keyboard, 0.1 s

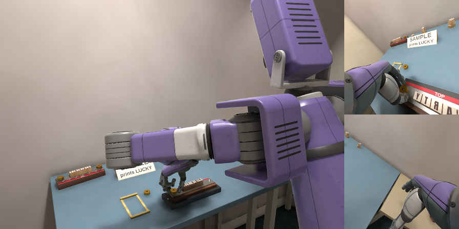R 457 376 1091, 0 100 0, -49 0 87, 96, tips 15 -12 123, 21 106 124, 4 106 125, -13 107 122. L -2 507 780, 0 100 0, 98 0 -19, 20, tips 15 -28 124, 24 -63 126, 6 -62 125, -10 -40 66. Base. Camera 561, 0 27 96, 100 1 0

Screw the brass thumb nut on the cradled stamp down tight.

L> f1 s1 e9 x3 thumb 0 -4 -1 index 0 2 -1 middle 0 -2 -1
